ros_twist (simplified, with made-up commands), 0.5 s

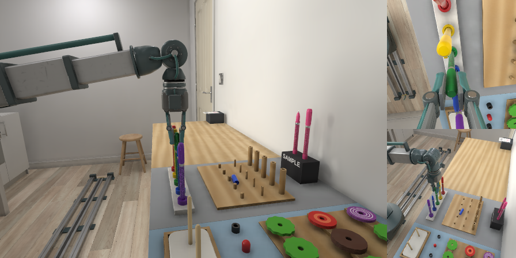R 742 4 977, 0 0 -100, 100 -9 0, 14. Base. Camera 701 -599 1141, 14 96 -22, 99 -15 -2

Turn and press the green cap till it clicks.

twist: {linear: {x: 0.001, y: 0.000, z: -0.025}, angular: {x: 0.00, y: 0.00, z: 0.00}}
gripper: {position: 0.000}
cmd_vel: {linear: {x: 0.000, y: 0.000}, angular: {z: 0.000}}
